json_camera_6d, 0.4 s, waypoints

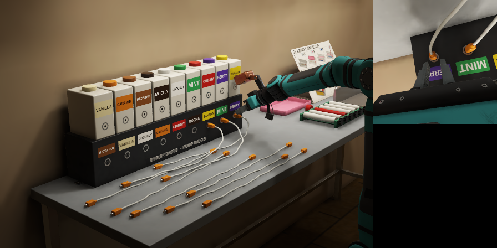R 230 -57 2177, -61 38 69, -66 23 -71, 25. Camera 700, -2 -95 -30
{"arm": {"position": [0.230, -0.057, 2.177], "rotation": [0.429, 0.897, -0.108, -0.662, 0.231, -0.713], "gripper": 0.025}}

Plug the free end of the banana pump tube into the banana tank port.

{"arm": {"position": [0.186, -0.068, 2.077], "rotation": [0.530, 0.848, -0.020, -0.500, 0.293, -0.815], "gripper": 0.025}}
